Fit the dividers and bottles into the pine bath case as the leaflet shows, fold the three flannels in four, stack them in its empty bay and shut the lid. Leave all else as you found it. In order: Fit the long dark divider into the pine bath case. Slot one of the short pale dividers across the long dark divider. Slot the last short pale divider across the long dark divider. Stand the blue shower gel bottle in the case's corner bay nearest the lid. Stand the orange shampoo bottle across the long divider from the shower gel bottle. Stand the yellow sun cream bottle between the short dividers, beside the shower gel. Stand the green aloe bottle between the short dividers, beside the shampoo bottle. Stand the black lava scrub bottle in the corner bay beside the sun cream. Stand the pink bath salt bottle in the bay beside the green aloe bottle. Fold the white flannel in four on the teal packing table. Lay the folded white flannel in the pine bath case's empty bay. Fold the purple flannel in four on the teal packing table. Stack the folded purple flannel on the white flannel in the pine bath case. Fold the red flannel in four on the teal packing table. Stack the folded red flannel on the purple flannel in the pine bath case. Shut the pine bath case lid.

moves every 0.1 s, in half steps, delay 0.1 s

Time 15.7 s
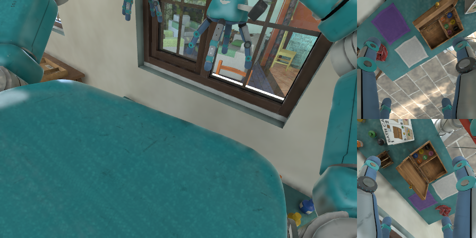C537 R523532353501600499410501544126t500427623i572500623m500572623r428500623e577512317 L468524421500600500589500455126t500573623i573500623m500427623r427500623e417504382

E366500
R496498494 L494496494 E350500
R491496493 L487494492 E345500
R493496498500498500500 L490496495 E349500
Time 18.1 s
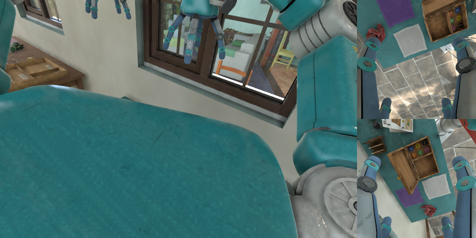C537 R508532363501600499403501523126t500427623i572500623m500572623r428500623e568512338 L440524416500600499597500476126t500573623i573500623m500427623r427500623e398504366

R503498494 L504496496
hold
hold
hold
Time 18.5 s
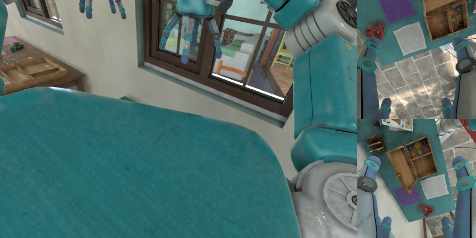C537 R507532362501600499402501521126t500427623i572500623m500572623r428500623e567512340 L438524414500600500598500478126t500573623i573500623m500427623r427500623e397504364

hold
hold
B500500500
R500500497 L500500497
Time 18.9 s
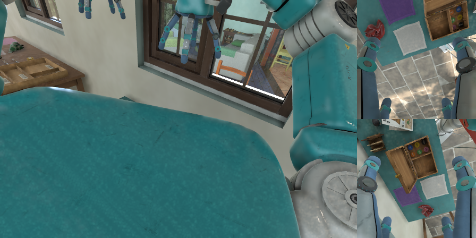C537 R507533363501600499402501520126t500427623i572500623m500572623r428500623e567512340 L437524414500600499598500479126t500573623i573500623m500427623r427500623e397504363

R499508496e500510500 L499508496e500512500
R499520499e500522500 L499520499e500522500
R501532501e500534500 L503532503e503534500
R503538500e503542500 L503538500e500540500
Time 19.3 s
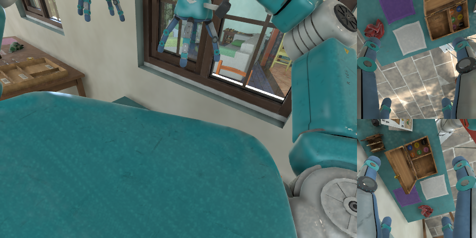C537 R507535362501600500402501520126t500427623i572500623m500572623r428500623e567514340 L437527413500600500598500479126t500573623i573500623m500427623r427500623e397506363

R501546496e504546501 L500546497e496546501
R497548494e503546503 L499548496e493546502
R499544496e501544501 L499542496e496544501
R500540500e500542500 L500538497e500542500
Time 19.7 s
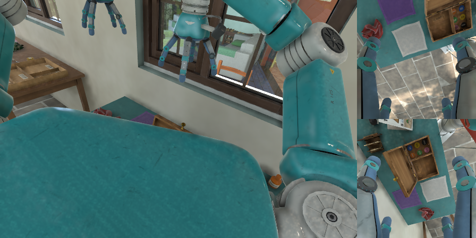C537 R507545362501600500402501520126t500427623i572500623m500572623r428500623e568523340 L437537414500600499598500479126t500573623i573500623m500427623r427500623e396516364

R501538499e500544500 L501538499e500542500
R500536497e500542500 L500536497e500540500
R499538496e500540500 L499536496e500540500
R500540497e500542500 L497540497e499542501
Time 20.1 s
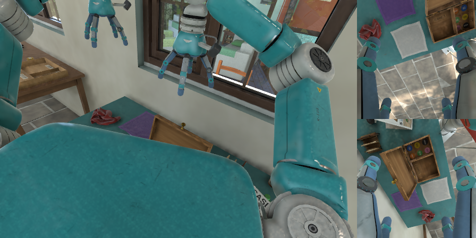C537 R507554363501600499402501520126t500427623i572500623m500572623r428500623e568533340 L437546414500600499598500479126t500573623i573500623m500427623r427500623e396525364

R500540497e501544501 L499542499e499544501
R499538499e499542501 L501538499e501542501
R499538499e499542501 L500536497e500542500
R500538497e500542500 L499538496e499542501
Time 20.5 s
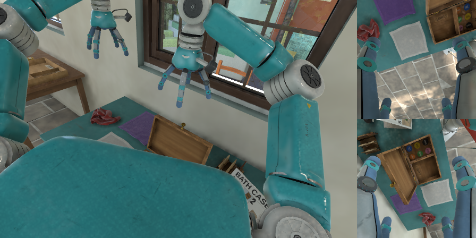C537 R507564363501600499402501520126t500427623i572500623m500572623r428500623e568542340 L437555414500600499598500479126t500573623i573500623m500427623r427500623e396534364

R498540496e501544501 L497540497e496544502
R499538499e500542503 L499538499e499542501
R499538499e499540501 L500538497e499540501
R500536497e500540500 L500536497e500540500
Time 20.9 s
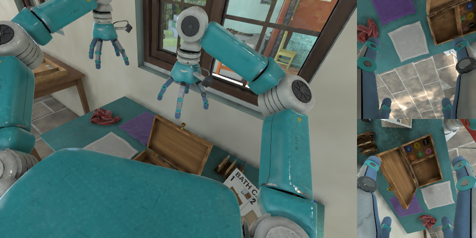C537 R507573363501600499402501521126t500427623i572500623m500572623r428500623e568551341 L437564414500600500598500479126t500573623i573500623m500427623r427500623e396543364

R500538497e501542501 L500538497e500542500
R500536497e500542500 L500536497e500542500
R500528497e497538500 L500530497e504540501
R500518497e497526500 L500518497e504528501
